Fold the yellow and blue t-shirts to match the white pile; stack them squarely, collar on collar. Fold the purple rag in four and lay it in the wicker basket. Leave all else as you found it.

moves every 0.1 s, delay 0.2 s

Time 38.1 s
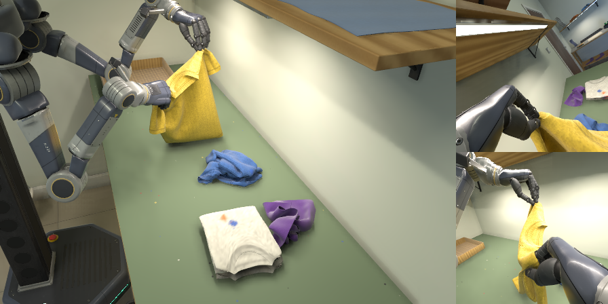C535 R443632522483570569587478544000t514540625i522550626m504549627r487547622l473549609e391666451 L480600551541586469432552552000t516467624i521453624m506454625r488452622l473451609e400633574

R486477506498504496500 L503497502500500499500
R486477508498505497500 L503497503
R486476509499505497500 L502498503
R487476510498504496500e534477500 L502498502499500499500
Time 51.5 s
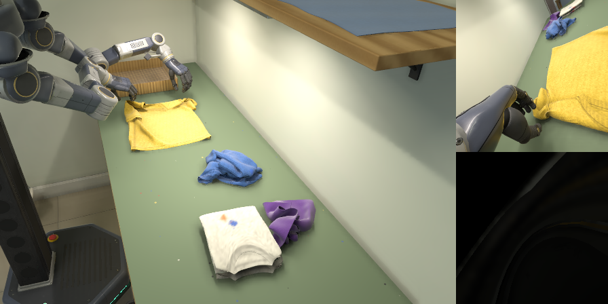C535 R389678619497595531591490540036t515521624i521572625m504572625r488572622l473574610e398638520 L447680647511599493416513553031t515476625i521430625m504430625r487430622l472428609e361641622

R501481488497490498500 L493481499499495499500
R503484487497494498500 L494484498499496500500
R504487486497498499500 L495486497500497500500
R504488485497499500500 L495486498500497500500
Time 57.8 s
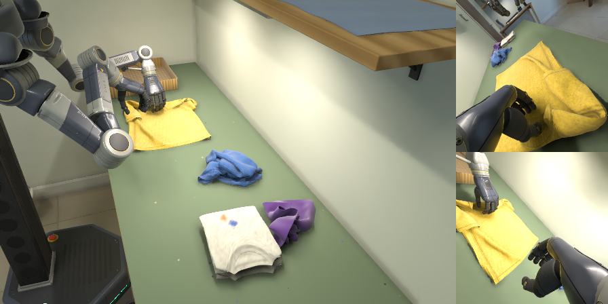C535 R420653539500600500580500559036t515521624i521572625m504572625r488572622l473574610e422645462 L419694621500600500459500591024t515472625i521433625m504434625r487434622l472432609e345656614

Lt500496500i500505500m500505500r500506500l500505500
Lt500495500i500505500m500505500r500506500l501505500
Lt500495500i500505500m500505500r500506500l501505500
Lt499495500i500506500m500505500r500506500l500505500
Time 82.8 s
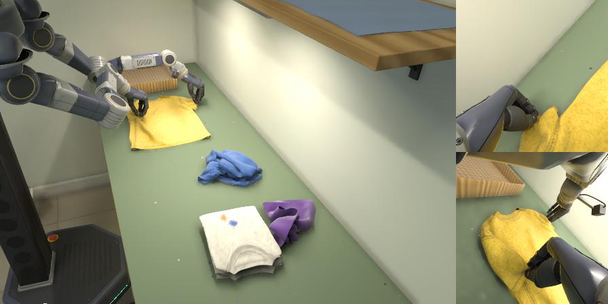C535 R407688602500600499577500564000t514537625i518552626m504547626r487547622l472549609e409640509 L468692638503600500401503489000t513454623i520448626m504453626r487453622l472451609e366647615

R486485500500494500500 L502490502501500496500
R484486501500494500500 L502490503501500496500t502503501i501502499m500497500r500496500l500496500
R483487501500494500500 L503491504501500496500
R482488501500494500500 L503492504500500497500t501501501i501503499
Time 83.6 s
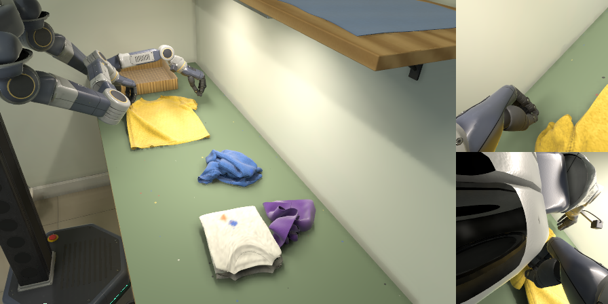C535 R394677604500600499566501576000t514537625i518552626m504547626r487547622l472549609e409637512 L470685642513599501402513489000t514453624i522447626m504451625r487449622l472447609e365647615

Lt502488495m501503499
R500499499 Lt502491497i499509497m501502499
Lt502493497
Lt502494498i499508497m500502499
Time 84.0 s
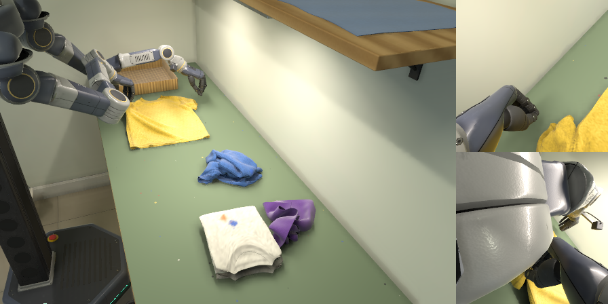C535 R393677604500600499565501576000t514537625i518552626m504547626r487547622l472549609e409637512 L471685642514599501402514489000t514453623i522447627m504450625r487449622l472447609e365647615

Lt501495498
Lt501493497i498508497
Lt502492497i498509497
Lt502491496i499510496
Lt502491497
Lt502492497i499509497
Lt502489496i498510496m500503498
Lt502492497i498509497m500502499
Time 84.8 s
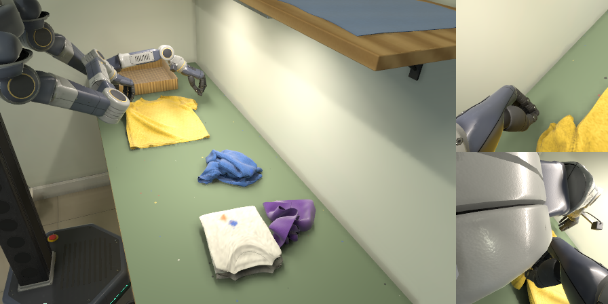C535 R393677604500600499565501576000t514537625i518552626m504547626r487547622l472549609e409637512 L471685642514599501402514489000t514453623i522447627m504451625r487449622l472447609e365647615

Lt502494498i499508497
Lt502493497i499508497
Lt502495498
Lt502493497
Lt502491496i498510496m501502498
Lt502490496
Lt502488495i498511496m500503498
Lt503484493i498513495m500504498
hold
Lt503488495i499512495
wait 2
Lt503487494i499512495
Li498513495
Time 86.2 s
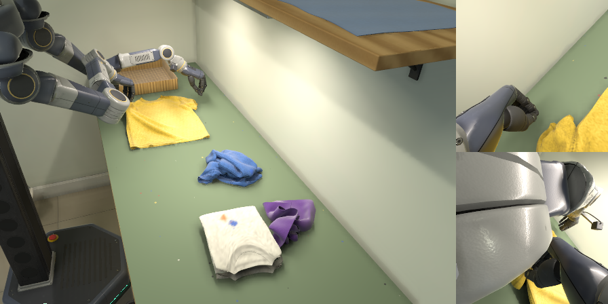C535 R393677604500600499565501576000t514537625i518552626m504547626r487547622l472549609e409637512 L471685642514599501402514489000t514451622i521447626m504450625r487449622l472447609e365647615

Lt503486494i498513495
hold
Lt503488495i499513495
Li499512495
Lt503489495
Lt503488495
Lt503487494i499513495
Lt503486494
Li498513495
Lt503488495i497512495
hold
Lt503489495i498512495
Lt503488495
hold
Lt503487494i499513495
hold
Lt503487495
Lt503488495
hold
Lt503490496i499512496
R499501498501498499500 L498499497t502496498i499507498m500499500r500497500l500496500
R498504496501495499500e505501495 L496500496500500502500t501513501i500492500m500491500r500488500l499488501
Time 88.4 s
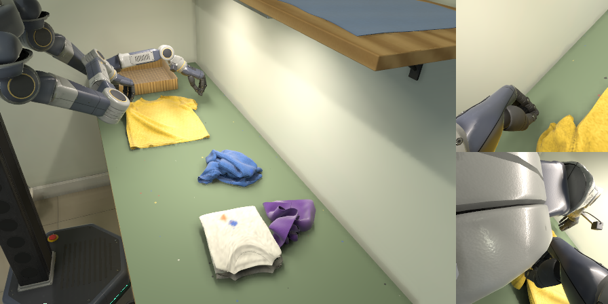C535 R393677604500600499565501576000t514537625i518552626m504547626r487547622l472549609e409637512 L471685642514599501402514489000t514451623i522446626m504450625r487449622l472447609e365647615

R498508494500492500500 L494502494500500504500t501524502i500480499m500480501r500478500l499479501
R498511493500489500500 L493503493500500504500t501529502i501478500m500478501r501483500l501480500
R498513492500487500500 L493505493500500505500t500522501i500483499l501487499
R498513492500487501500 L494506494499500505500i499493499m500490500r500493499l501493499
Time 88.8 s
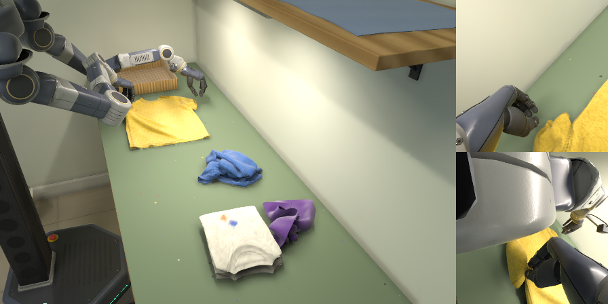C535 R393680602501600500555500583000t514537625i518552626m504547626r487547622l472549609e411639508 L468686640509600501401509489025t515472625i522430626m504433626r487430622l471428610e364648615

R499514492500488500500 L495508495499500504500
R499514492500489500500 L496509497
R499514492500490500500 L497511497r500498500
R499515492500491500500 L498513498
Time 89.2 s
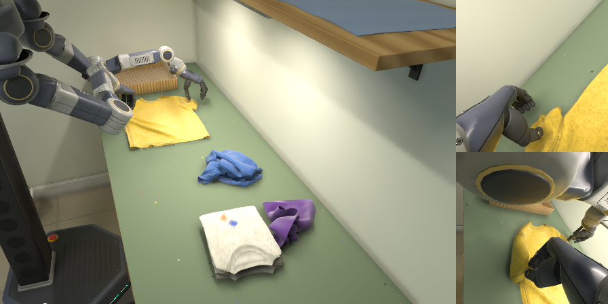C535 R392687599500600500539500592000t515537625i518552626m504547625r487547622l472549609e413643502 L466690639504600500401504488045t515483625i521423625m504423626r487423621l472421610e365648615

R500512493501493500500 L498512498
R500509495500494500500 L499509499
R500505497e503498497 L499505499
R500501498500499500500
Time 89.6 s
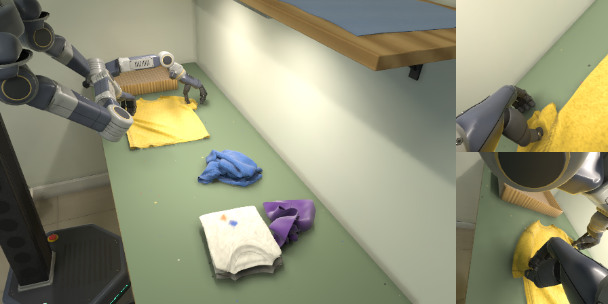C535 R392692596501600500527500596000t515537625i518552626m504547625r487547622l472549609e414645497 L466695639504600500401504488046t515484624i521423625m504423626r488423621l472421610e364649613

hold
hold
Lt500495500i500505500m500506500r500505500l500504500
hold
Lt500495500m500506500l500504500
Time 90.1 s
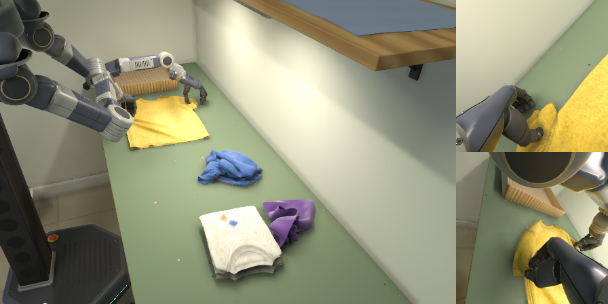C535 R392693596501600500527500596000t515537625i518552626m504547625r487547622l472549609e414645497 L466695639504600500401504488044t515483624i521424625m504424626r488424621l472422610e364649613

Lt500495500i500505500m500506500r500505500l500504500
Lt500495500m500506500l500504500
Lt500494500i500505500m500506500r500504500l500505500
Lt500499499i500505500m500506499r500504500l500505500
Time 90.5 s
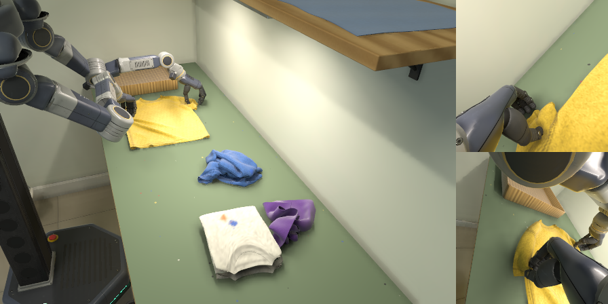C535 R392693596501600500527500596000t515537625i518552626m504547625r487547622l472549609e414645497 L465695639503600500401503488035t515482625i521431625m504433626r488430621l472428610e364649613

Li500505500m500506499r500504500l500506500
Li500505500m500506500r500504500l501506500
Lt500498500i500505500r500504500l501506500
Lt500498500i500505500m500505500r500504500l500506500
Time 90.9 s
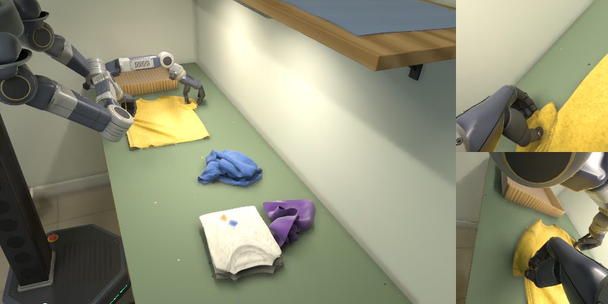C535 R392693596500600500527500596000t515537625i518552626m504547625r487547622l472549609e414645497 L466695639503600500401503488030t515483624i521437625m504440625r488435621l472434610e364649613

Li500505500m500506500r500504500l500506500
Li500505500r500505500l500506500
Li500505500m500505500r500504500l500506500
Li500505500m500506500r500505500l500506500
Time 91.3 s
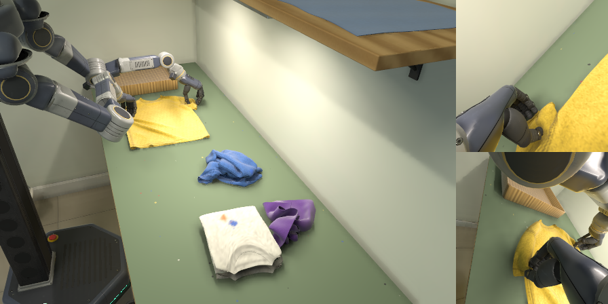C535 R392693596501600500527500596000t515537625i518552626m504547625r487547622l472549609e414645497 L466695639503600500401503488023t515483624i521443626m504446626r488440621l472442610e364649613

Li500506500m500506500r500505500l500506500
Li500506499r500505500l500505499
Li500506498r500505500
Lt500491500i500503499m501502499r500507500
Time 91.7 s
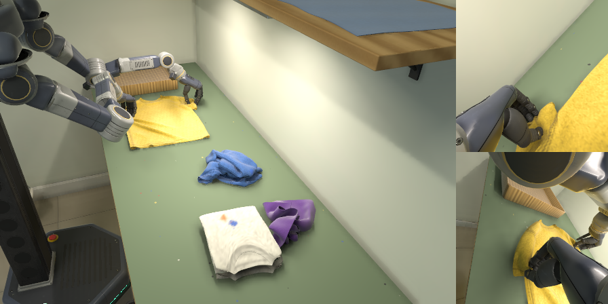C535 R392693596501600500527500596000t515537625i518552626m504547625r487547622l472549609e414645497 L466695639503600500401503488017t515483624i521449626m503453626r488446622l472449610e364649613

Lt501486499i500503499m501503498
Lt501484498i500504499
Lt501486498i499505498
Lt501489498i499505498
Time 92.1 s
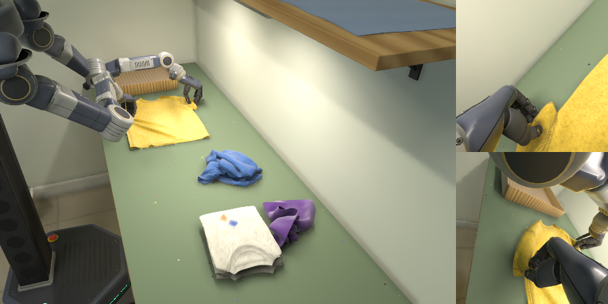C535 R392693596501600500527500596000t515537625i518552626m504547625r487547622l472549609e414645497 L465695639503600500401503488005t515474624i521453624m504455624r487453622l472451609e364649613

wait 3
L500500498t501485496i499507497m500503499
Lt502479493i499511495m500505497
Lt502479493
L499500499t502479493
hold
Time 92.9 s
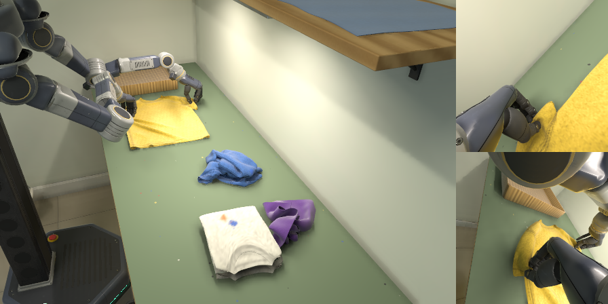C535 R392693596500600500527500596000t515537625i518552626m504547625r487547622l472549609e414645497 L466695638504600500401504488001t515471624i520455624m504455624r488453622l472451609e364649613

Lt502478493
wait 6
L500496499
L501491500501500499500
L502486501501500497500
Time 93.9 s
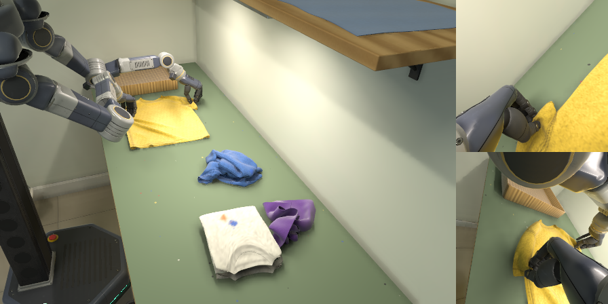C535 R392693596500600500527500596000t515537625i518552626m504547625r487547622l472549609e414645497 L466695638504600500401503488000t515470624i520454624m503455624r488453622l472451609e364649613

L503482502500500496500
L503480503500500495500
L503481504501500495500
L503485503501500496500
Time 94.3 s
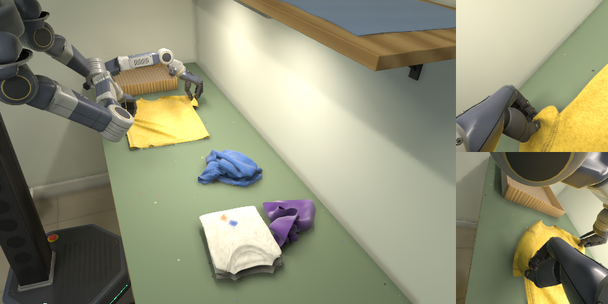C535 R392693596500600500527500596000t515537625i518552626m504547625r487547622l472549609e414645497 L467688640509600500401509488000t515470624i520454624m503455624r488453622l472451609e364649614

L503489502501500497500
L501494501
L500497499500500499500
hold
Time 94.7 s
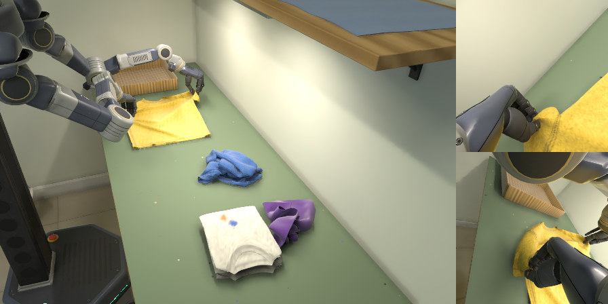C535 R392693596500600500527500596000t515537625i518552626m504547625r487547622l472549609e414645497 L469684641513599502402514488000t515470624i520454624m503455624r488453622l472451609e363648615

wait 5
L499499499
L497502498500500501500
L494508497500500503500
L491513495500500504500e497501501
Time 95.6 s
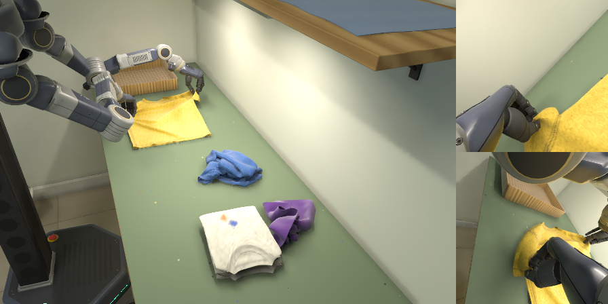C535 R392693596500600500527500596000t515537625i518552626m504547625r487547622l472549609e414645497 L469684641514599501402514488000t515470624i520454624m503455624r488453622l472451609e363649615

L490515495499500504500
L492512496499500503500
L496505497500500502500
L498500498
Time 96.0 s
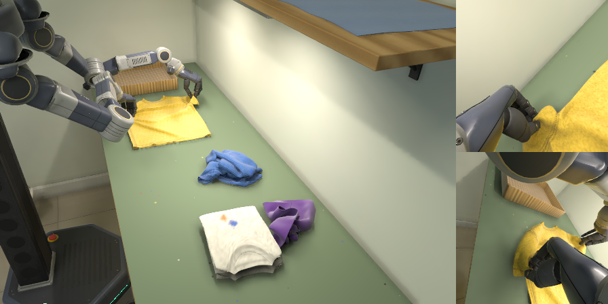C535 R392693596500600500527500596000t515537625i518552626m504547625r487547622l472549609e414645497 L465690640508600500401508488000t515470624i520454624m503455624r488453622l472451609e361650614

hold
hold
Rt503523491i502485494m501495497r500502500l500501501
Rt501511495i502496498m500505499r500508500l498508501
Rt500494499i502511500m500517500r499518501l499517501
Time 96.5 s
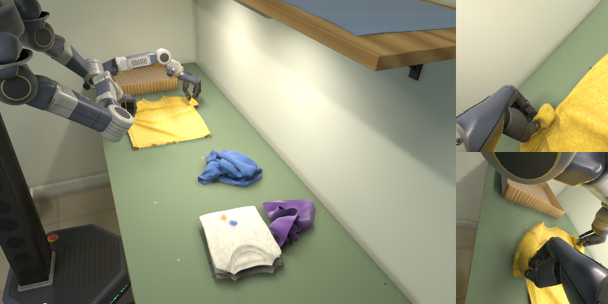C535 R392693596500600500527500596000t515537625i518552626m504547625r487547622l472549609e414645497 L464690639507600500401507488000t515470624i520454624m503455624r488453622l472451609e361650614

Rt499487500i501516500m500521500r500519501l500519500
Rt499484500i501519499m500518500r501512500l501513500
Rt500490500i501510499m500509500r501508499l501507499
Rt500497500i500502499m500502500r500504499l501503499
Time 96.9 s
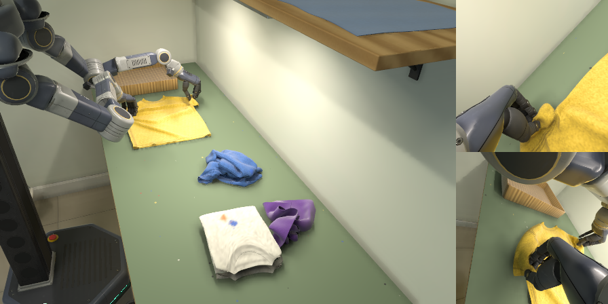C535 R392693596500600500527500596020t515530624i521564626m504565625r487565623l471567610e414645497 L464690639507600500401507488000t515470624i520454624m503455624r488453622l472451609e361650614

Ri500498500
Rl501501500
hold
hold
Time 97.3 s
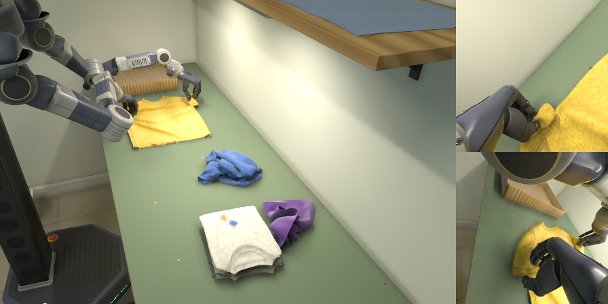C535 R392693596500600500527500596030t515524624i521569625m504569625r488570622l473572609e414645497 L464690639507600500401507488000t515470624i520454624m503455624r488453622l472451609e361650614

R498496499
R496491498
R496485497
R497480496
R501477493500502500500
R505474489500504500500
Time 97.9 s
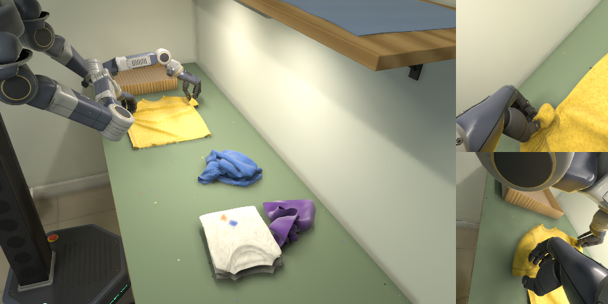C535 R391688595500600500527500596030t515524624i521569625m504569625r487570622l473572609e415643498 L464690639507600500401507488000t515470624i520454624m503455624r488453622l472451609e361650614

R511472481500506500500e512493489
R517471473500507500500
R521472469500507500500
R522474469500507500500
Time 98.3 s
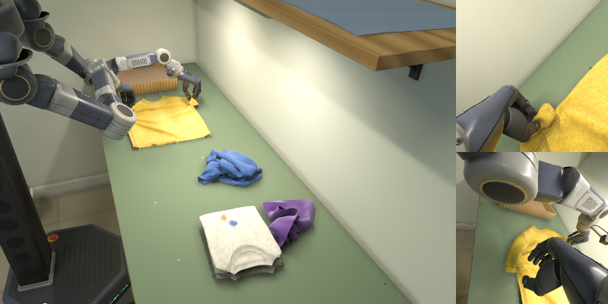C535 R395676589501600500533500594030t515524624i521569625m504569625r487570622l473572609e420641493 L464690640507600500401507488000t515470624i520454624m503455624r488453622l472451609e361650614

R524477471499508500500
R526480472499509500500e510495480
R529482474499509500500e510494479
R532482475500509500500e508495479
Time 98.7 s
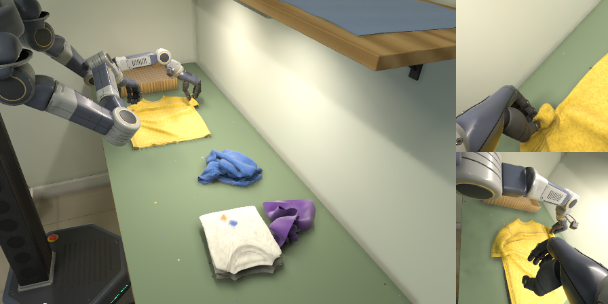C535 R405665576500600500545500589030t515524624i521569625m504569625r487570622l473572609e424640483 L464690639507600500401507488000t515470624i520454624m503455624r488453622l472451609e361650614

R535483475500510500500
R537485474499510500500
R540487475500510500500
R541489476500509500500
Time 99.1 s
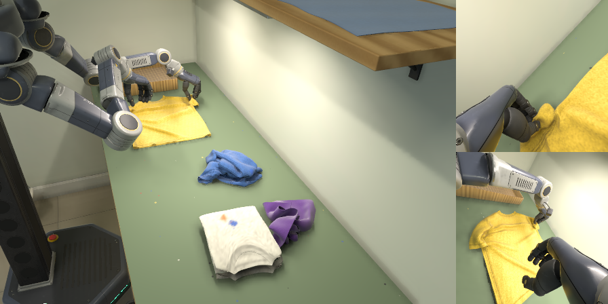C535 R420658565500600500557500582030t515524624i521569625m504569625r487570622l473572609e427639473 L464690639507600500401507488000t515470624i520454624m503455624r488453622l472451609e361650614

R535491480500507500500
R525494486500506499500e504494488
R513497493
hold
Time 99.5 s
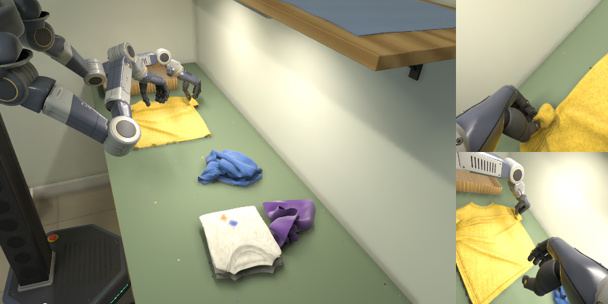C535 R437654556500600500567500574030t515524624i521569625m504569625r487570622l473572609e428637466 L464690639507600501401507488000t515470624i520454624m503455624r488453622l472451609e361650614

R499499499500500500500
hold
R500500499t500501500r500499500l500499500
R508503502500501500500t500505499i500498500m500499500
R517507506500502500500t500501500i499500500m500501500
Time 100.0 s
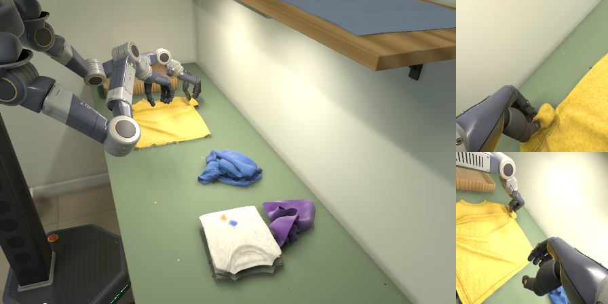C535 R439653555500600500569500573030t515524624i521569625m504569625r487570622l473572609e428637465 L464690639507600500401507488000t515470624i520454624m503455624r488453622l472451609e361650614

R526511509500503500500t500504500i500498500m500499500
R533515512500504500500t500499500i500501500
R535518513500505500500t500499500i501500500
R534520513501505499500e501497510
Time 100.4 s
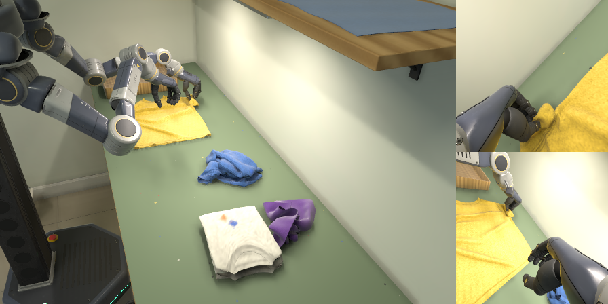C535 R448657558500600500571500570026t515527624i521568625m504569625r488569622l473571609e428637468 L464690639507600501401507488000t515470624i520454624m503455624r488453622l472451609e361650614

R532521512501505499500
R532521512501505499500
R531523512501505499500i499500500
R530525512501506498500
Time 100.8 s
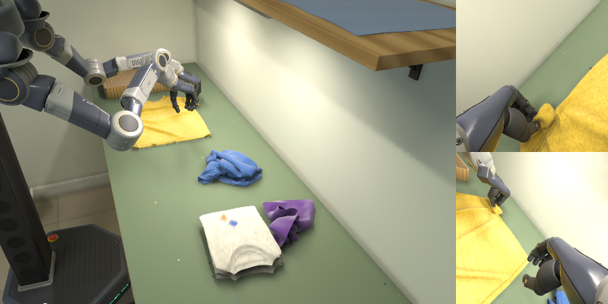C535 R464667564500600499576501565028t515526624i522568625m504568625r488569622l473571609e429635473 L464690639507600501401507488000t515470624i520454624m503455624r488453622l472451609e361650614

R528526512502507498500
R526526512502507498500
R520523509501506498500
R513517506501505498500
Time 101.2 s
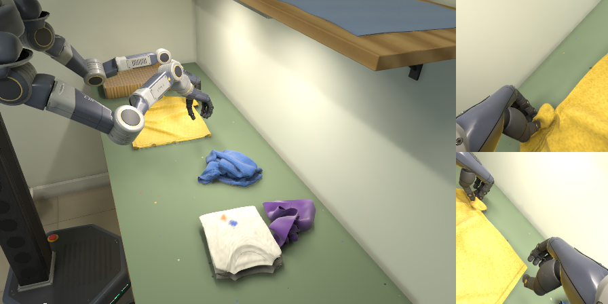C535 R477678570501600501582499557028t515526624i521568625m504568625r488569622l473571609e427635482 L464690639507600501401507488000t515470624i520454624m503455624r488453622l472451609e361650614

R506508503
R501502500
hold
hold
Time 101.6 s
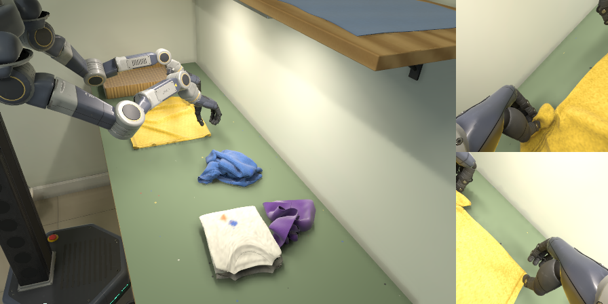C535 R483684573503600501585497553028t515526624i521568625m504568625r488569622l473571609e426635485 L464690640507600500401507488000t515470624i520454624m503455624r488453622l472451609e361650614

R500503499501501500500
R500507499500503500500
R500511500500504500500e499499505
R500514500500505500500
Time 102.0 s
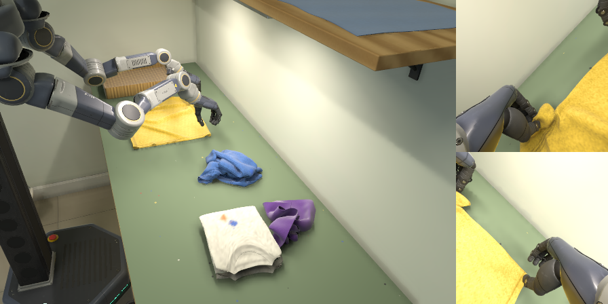C535 R483686573503600502586497551028t515526624i521568625m504568625r488569622l473571609e426636486 L464690639507600500401507488000t515470624i520454624m503455624r488453622l472451609e361650614

R501514500500505500500
R500514500500505499500
R500512499500504499500
R499508499500503500500
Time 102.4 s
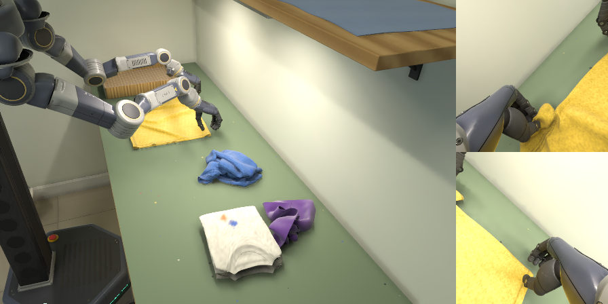C535 R484692573503600501589497545028t515526624i521568625m504568625r488569622l473571609e425636489 L464690640507600500401507488000t515470624i520454624m503455624r488453622l472451609e361650614

R500503499
hold
hold
hold
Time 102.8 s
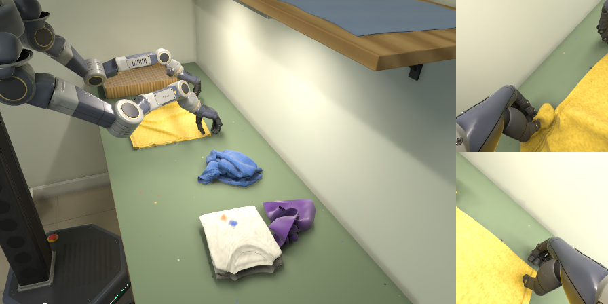C535 R484695573503600501591497542028t515525624i521568625m504568625r488569622l473571609e424637490 L464690639507600501401507488000t515470624i520454624m503455624r488453622l472451609e361650614

Rt500504500i500495500m500495500r500495500l500495500
hold
Rt500504500i500495500m500495500r500495500l500495500
Rt500504500i500495500m500495500r500495500l500495500
Rt500504500i500495500m500495500r500495500l500495500
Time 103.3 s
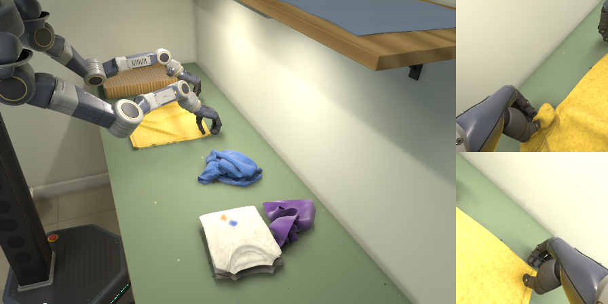C535 R484695573503600501591497542020t515528624i521564625m504563625r488564622l472566609e424637490 L464690639507600500401507488000t515470624i520454624m503455624r488453622l472451609e361650614

Rt500504500i500495500m500495500r500495500l500495500
Rt500505500i500495500m500495500r500495500l500495500
Rt500505500i500495500m500495500r500495500l500495500
Rt500505500i500494500m500495500r500494500l500495500
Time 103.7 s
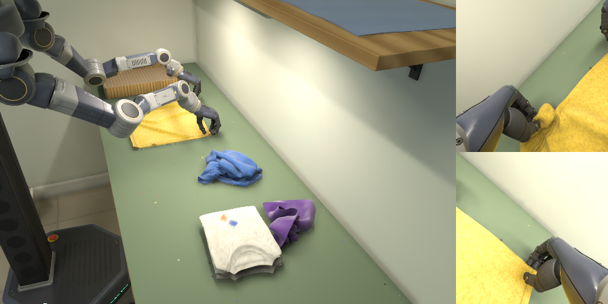C535 R484695573503600501591497542011t515532624i521558626m504557625r487558622l472560609e424637490 L464690639507600500401507488000t515470624i520454624m503455624r488453622l472451609e361650614

Rt500506500i500494500m500495500r500494500l500495500
Rt500506500i500494499m500495500r500494500l500495500
Rt500507500i500493499m500495500r500494500l500495500
Rt500507500m500495500l501495500
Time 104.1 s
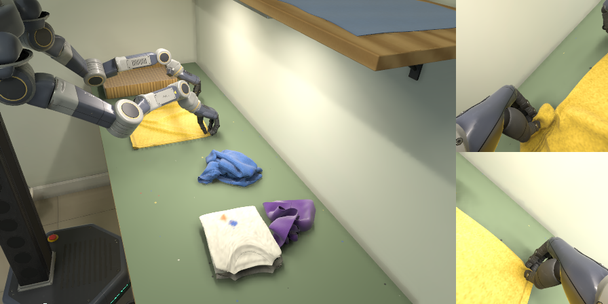C535 R484695573503600501591497542000t515537625i521551626m504551626r487551622l472553609e424637490 L464690639507600500401507488000t515470624i520454624m503455624r488453622l472451609e361650614

Rt500508499i500497499m500498499
Rt501510497i500495499m500498499
Rt501515495i499493498m500496498
Rt501516494i499492497
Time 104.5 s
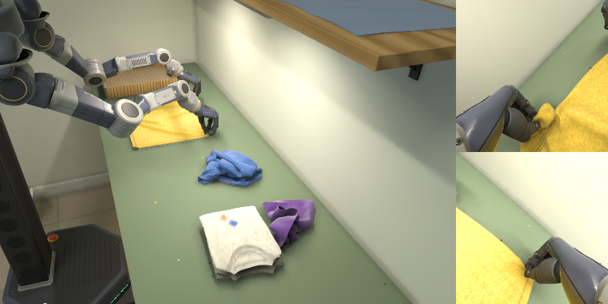C535 R484695573503600501591497542000t515538626i521550626m504549626r487547622l473549609e424636490 L464690639507600500401507488000t515470624i520454624m503455624r488453622l472451609e361650614

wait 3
Rt502522492i499490496m501495497
Rt503528488i498487494m501493496
R499499499t503529488
Ri499487494
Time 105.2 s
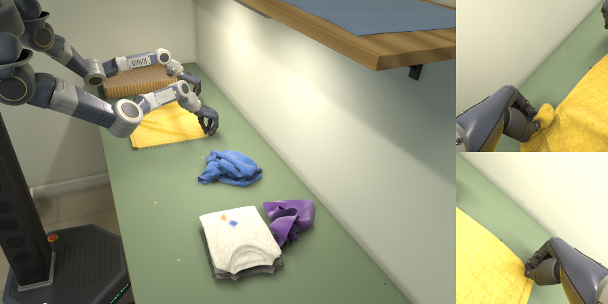C535 R484695573503600501591497542000t515538626i521549625m504548626r487547622l473548609e424636490 L464690639507600500401507488000t515470624i520454624m503455624r488453622l472451609e361650614

hold
hold
hold
Ri496492496
